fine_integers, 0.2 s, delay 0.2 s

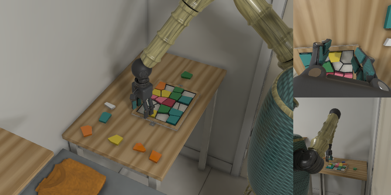R 698 0 59, 0 0 -100, 97 -26 0, 70. Base. Camera 28 978 1173, 41 -63 -66, -84 -55 -1
69829,18,5874,24870,19124,-3,7042,0,0,0

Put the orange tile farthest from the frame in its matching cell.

76375,8401,6192,26298,17120,-78,7041,2,0,-3
